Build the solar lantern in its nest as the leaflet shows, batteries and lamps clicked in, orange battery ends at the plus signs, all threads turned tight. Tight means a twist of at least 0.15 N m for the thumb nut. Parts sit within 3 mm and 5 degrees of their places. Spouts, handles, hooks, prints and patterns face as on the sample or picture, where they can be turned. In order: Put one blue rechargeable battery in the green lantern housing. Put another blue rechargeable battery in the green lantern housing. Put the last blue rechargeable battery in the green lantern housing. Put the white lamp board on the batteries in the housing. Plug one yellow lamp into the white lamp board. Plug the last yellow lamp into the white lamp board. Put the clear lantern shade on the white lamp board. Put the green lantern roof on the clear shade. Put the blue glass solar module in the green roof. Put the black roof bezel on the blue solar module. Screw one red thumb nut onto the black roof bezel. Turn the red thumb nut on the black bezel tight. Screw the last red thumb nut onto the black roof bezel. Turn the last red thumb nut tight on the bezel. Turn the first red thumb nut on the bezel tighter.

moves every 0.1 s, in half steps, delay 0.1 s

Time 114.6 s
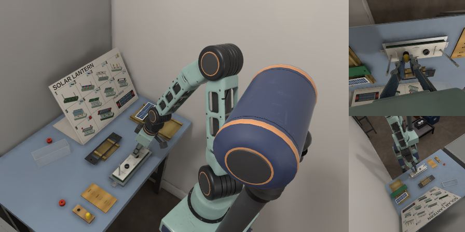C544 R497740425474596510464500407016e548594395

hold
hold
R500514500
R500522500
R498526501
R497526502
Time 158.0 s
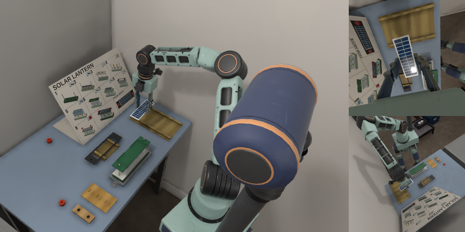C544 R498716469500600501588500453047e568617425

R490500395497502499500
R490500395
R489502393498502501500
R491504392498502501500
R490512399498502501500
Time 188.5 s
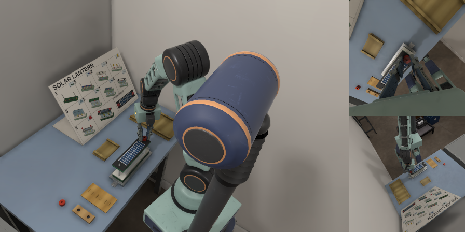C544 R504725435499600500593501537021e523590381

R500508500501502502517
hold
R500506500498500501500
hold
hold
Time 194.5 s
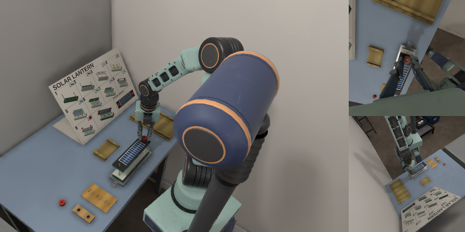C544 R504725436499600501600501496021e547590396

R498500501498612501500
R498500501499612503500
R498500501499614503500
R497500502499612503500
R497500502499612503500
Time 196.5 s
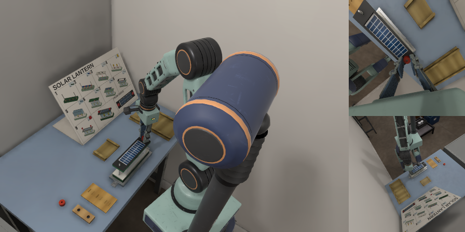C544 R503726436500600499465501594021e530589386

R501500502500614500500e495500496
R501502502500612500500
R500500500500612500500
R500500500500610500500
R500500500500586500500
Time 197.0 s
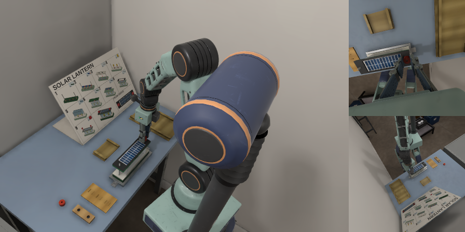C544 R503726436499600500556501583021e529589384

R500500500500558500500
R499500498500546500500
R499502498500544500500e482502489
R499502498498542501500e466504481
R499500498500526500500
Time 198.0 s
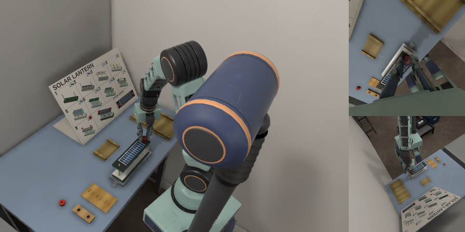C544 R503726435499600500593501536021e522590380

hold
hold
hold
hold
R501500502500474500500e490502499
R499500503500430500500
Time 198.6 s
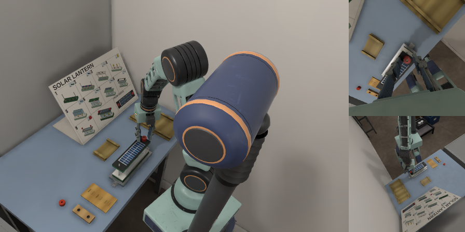C544 R504726436498600500590501543038e521590380

R498500501500398500500
R500500500502388499500
R500500500502388499500
R500498500502388499500
R501498502500388500500
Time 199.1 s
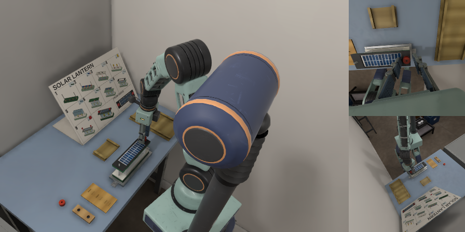C544 R503726436499600500522500597038e524589382

R500500500500390500500
R498500501502388499500
R500498500502386499500
R500498500500388500500
R500500500500390500500
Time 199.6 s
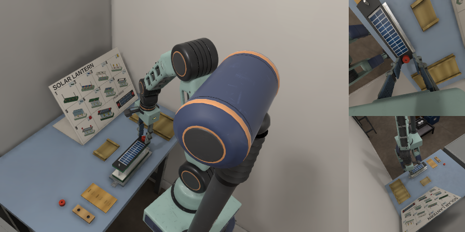C544 R503725436500600500427500568038e528589384

R500500500500388500500
R500500500502388499500
R500498500502388499500
R500498500500388500500
R500500500500390500500
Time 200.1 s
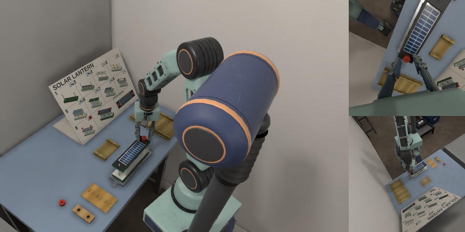C544 R503725436500600501405500470038e532588386

R500500500500388500500
R500500500500388500500
R500500500502386499500
R500500500503388501500
R500498500500388500500
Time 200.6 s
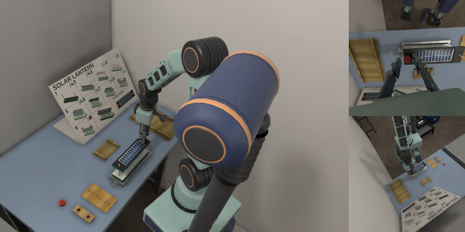C544 R503725436499600501479501402038e535588388

R502500499500390500500
R500500500502388499500
R500500500502388499500
R500500500502386499500
R500500500500386500500
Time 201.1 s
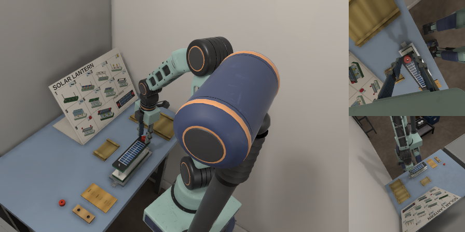C544 R503725436499600501574501433038e538588390

R500498500500390500500
R500498500500388500500
R500500500502388499500
R500500500503402501500
R500500500500428500500
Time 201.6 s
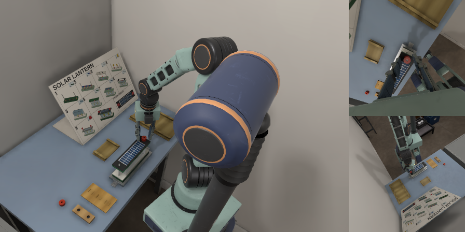C544 R503725436499600500595501530038e542589392

R500500500500444500500e519504512
R500500500500450500500e537508525
R502500499500454500500e553514536
R500500500500472500500
R498500501
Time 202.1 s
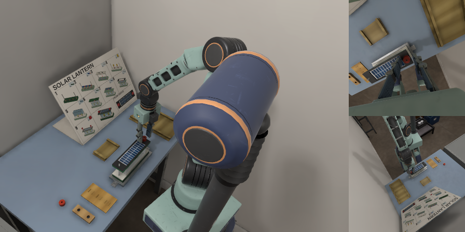C544 R503725436499600500569501572038e550590397

R497500499500498500500
R500500500
hold
R500500500500502500461
R499500498e509502504
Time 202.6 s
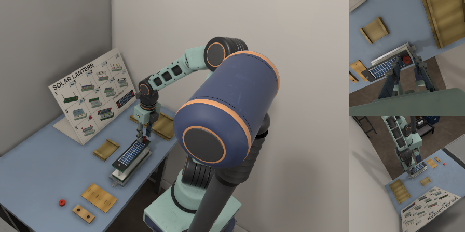C544 R503725436499600500568501574038e551591398

R497500499500508500500e510502506
R499500498498546501500
R499500498498588501500
R497500499500608500500
R497500499498614501500
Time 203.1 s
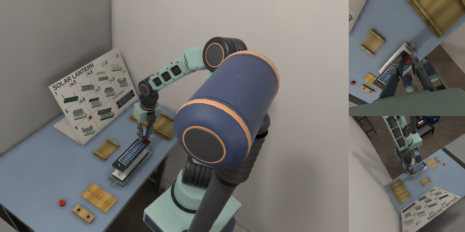C544 R503725436499600500593501537022e550591398

R497500499498612501500
R497500499498610501500
R497500499499612503500
R497500499499612503500
R496500500499612503500
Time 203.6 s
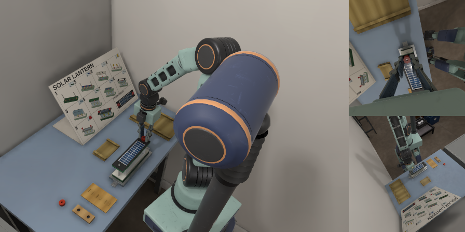C544 R504725435499600501578501438021e544589393

R496500500499614503500
R496500500499614503500
R496500500499612503500
R496500500499612503500
R496500500499612503500
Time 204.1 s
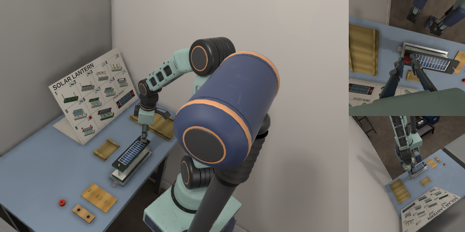C544 R503725435500600500484500401021e540589390

R497500502499612503500
R497500502499612503500
R497500502499612503500
R497500502498612504500
R498500501498614504500
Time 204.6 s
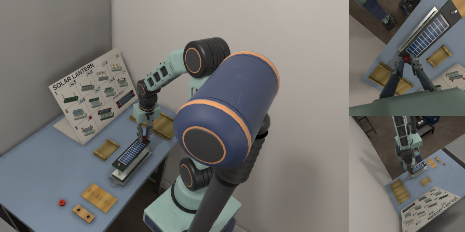C544 R503725435501600501403501474021e536588388

R497500502498612504500
R498500504499612503500
R498500504499612503500
R498500504502614503500
R498500504501614502500
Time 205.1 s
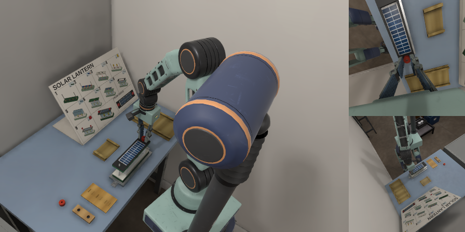C544 R503725435500600499422501563021e533589387

R499500503501614502500e496500498
R499500503501610502500
R498500501501612502500
R498500501501612502500
R498500501501612502500
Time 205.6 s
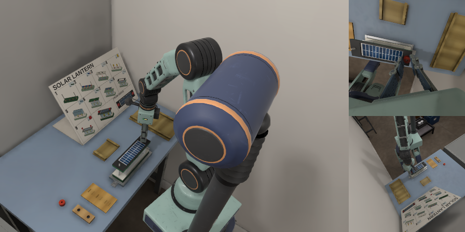C544 R503725435499600499517501599021e531589385

R498500501500608500500
R498500501500582500500
R499500498501554502500
R499500498499542503500
R499500498498540501500e486502492
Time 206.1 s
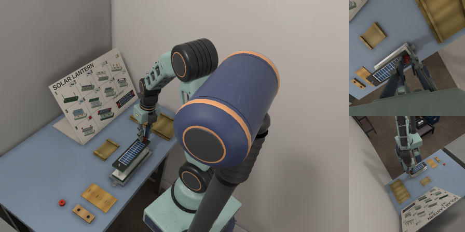C544 R503725435499600500581501559021e528589383

R499500498498538501500e466506481
R497500499498532501500e458508476
R497500499498518501500
hold
hold
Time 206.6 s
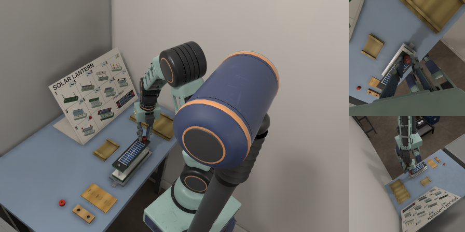C544 R503725436500600500594500535021e521590379

R497500499499498503516
hold
hold
R503500501500500500500
R502496499
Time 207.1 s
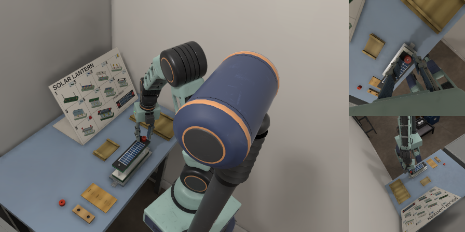C544 R503725436499600500593501536038e522590379

R499484498
R495476496500496500500
R489472488500490500500
R478474478500480500500e512492472
R463478464500464500500e515490475
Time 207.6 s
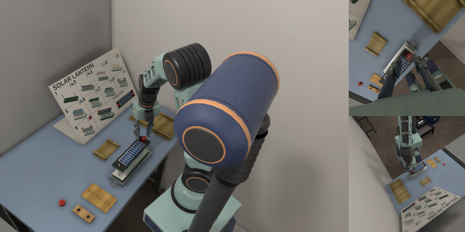C544 R500719433499600500590501543038e524588374

R449484451500446500500e519492477
R438490437500428500500
R429494430500416500500
R426496428500410500500
R425498426500404500500
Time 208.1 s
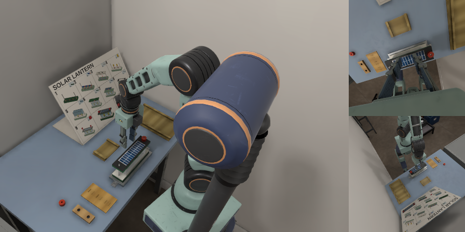C544 R485716418499600500550500586038e527587369

R425500426500402500500
R428500428500402500500
R429500430500402500500
R430500432498402501500
R428500431498400501500
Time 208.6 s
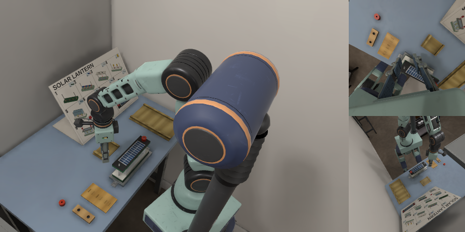C544 R464716397500600500453500588038e521588365

R429502430500400500500
R428502428500400500500
R428506428498402501500
R428516431498404501500
R431532433500406500500
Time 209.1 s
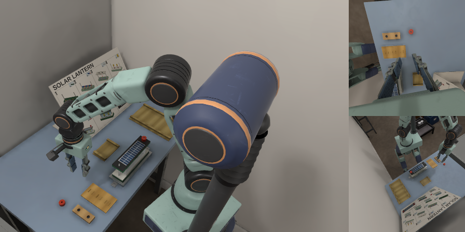C544 R446717380500600500403500523038e513591363

R441548442500414500500
R453558455498424501500
R470562471498436501500
R481560483498448501500
R492552491498462501500
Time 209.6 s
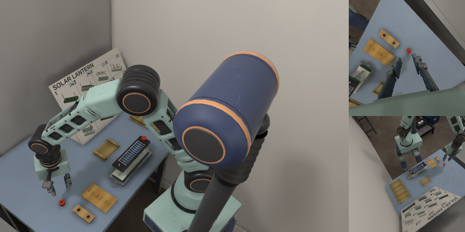C544 R433731367501600501412501453038e498600363

R496540498499474503500
R498526501499488503500
R500518500500496500500
R500510500
hold
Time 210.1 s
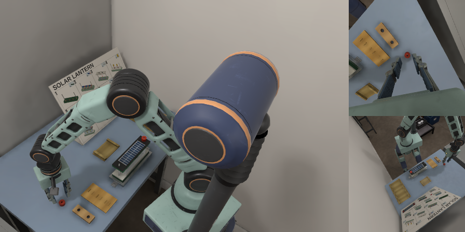C544 R432740366501600500421501439038e491605364

hold
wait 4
R500514500
R500530500
R498542501499500503500
R498546501
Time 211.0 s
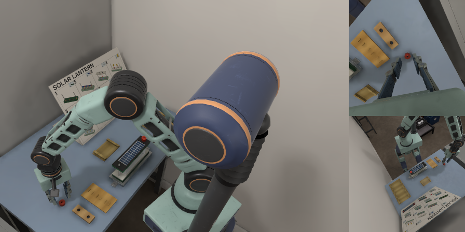C544 R432743366501600500420501440038e489607364

R500538500
R499524498
R500510500
hold
hold
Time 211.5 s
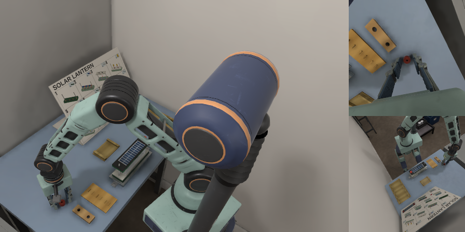C544 R432751366499600500420500440038e485611365

hold
R500500500500500500462
hold
hold
hold
hold
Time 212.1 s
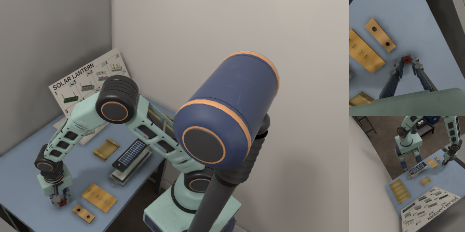C544 R432751367499600500420499440022e485611365

hold
hold
hold
R500498500
R500488500
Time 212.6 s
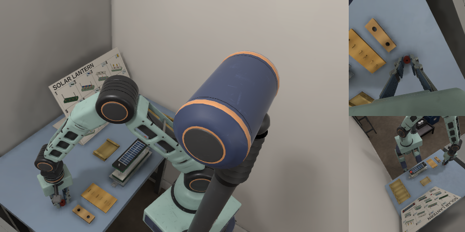C544 R432751367499600500420500440021e485611365

R500476500500498500500
R500468500500492500500
R502462499500484500500
R503454501500468500500
R504444502500450500500
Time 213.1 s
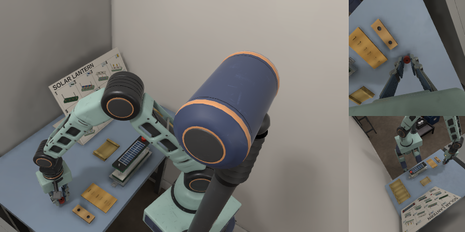C544 R432744366499600500426499432021e491606366

R507434505501430497500
R512426509501416497500
R519422512500408500500
R525426515500404500500
R532432519499402498500
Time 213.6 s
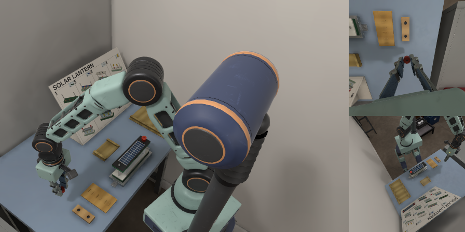C544 R435727368499600500481500402021e501598371

R539440524501402497500
R547452528501402497500
R553462532499400498500
R557474534499402498500
R562484538500402500500
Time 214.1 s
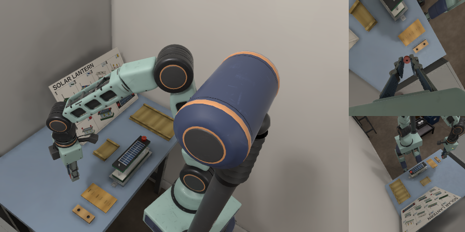C544 R447712375500600500567500426021e518591376

R563492540500402500500
R565498541502400499500
R565500541502402499500
R567502540502402499500
R564502539501410497500
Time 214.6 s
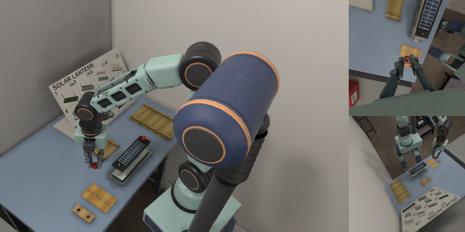C544 R464709386500600500600500508021e533586374

R561504537499418498500
R552506534500432500500
R547508528502442499500
R538510522502456499500
R529512518502468499500
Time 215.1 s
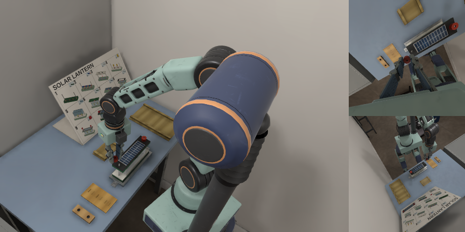C544 R479711395500600500571500571021e541584368

R516514512500482500500
R506514503
R501510502
hold
R500502500
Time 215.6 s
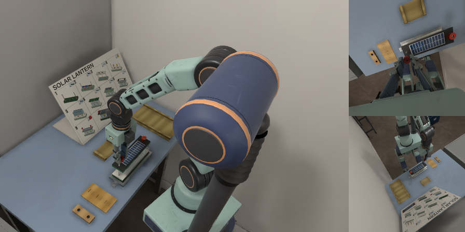C544 R483714398500600500559500581021e541584369

hold
hold
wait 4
R495512503
R490526506
R490536506
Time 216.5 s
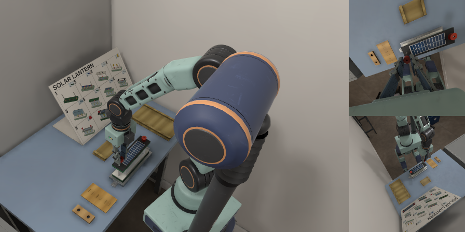C544 R482717398501600500559500580021e538585372

R493536504
R498526501
R500516500
R500512500
R500512500
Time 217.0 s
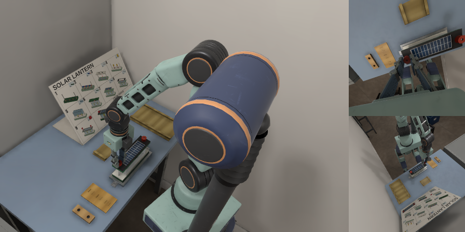C544 R482723399500600500559500580021e535586378

R500512500
R500510500
R500506500
hold
hold
R500506500500548500500
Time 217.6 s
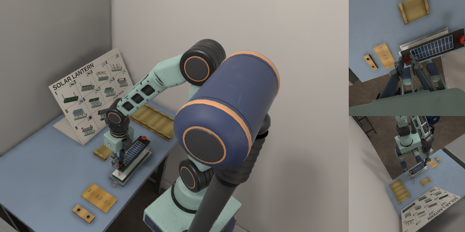C544 R482725399500600500559500580021e533587380

R500506500500596500500
R500506500500612500500
R499506498500614500500
R499506498500614500500
R499506498500616500500
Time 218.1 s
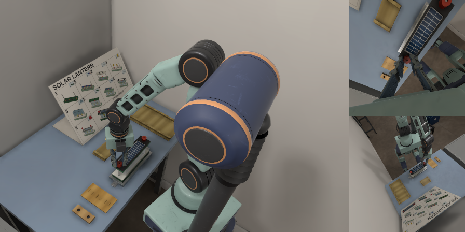C544 R482725399501600500599500517021e532587378

R499506498500616500500
R499506498500618500500
R499506498500614500500
R499506498500614500500
R497506499500616500500
